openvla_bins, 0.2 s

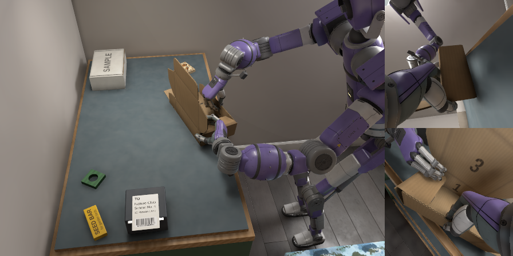R 97 -79 1351, 19 68 71, -89 43 -17, 0, tips 14 35 123, 20 46 123, 3 47 122, -11 47 120. L 37 8 1230, -72 -13 68, -54 72 -43, 45, tips 15 -19 124, 17 -82 125, 4 -75 125, -12 -74 122. Base. Camera 1796, 0 -72 -69

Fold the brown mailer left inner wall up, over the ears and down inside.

128 128 128 128 128 128 0 128 128 128 128 128 128 128 128 128 128 128 128 127 128 129 128 128 128 116 128 128 128 128 127 128 128 128 128 128 128 128 128 128 128
